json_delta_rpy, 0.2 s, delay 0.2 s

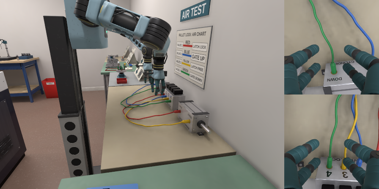R 401 -66 119, -1 0 -100, -9 100 0, 40, tips 19 -28 131, 19 28 131, -19 28 131, -19 -29 131. L 402 220 116, 0 0 -100, 16 99 0, 40, tips 18 28 131, 19 -28 131, -19 -28 131, -19 29 131. Base. Camera 155 -936 418, 16 93 -33, 98 -17 0

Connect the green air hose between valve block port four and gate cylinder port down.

{"right": {"position": {"x": -11.7, "y": 0.6, "z": 7.3}}, "left": {"position": {"x": -11.6, "y": 0.2, "z": 7.1}}}
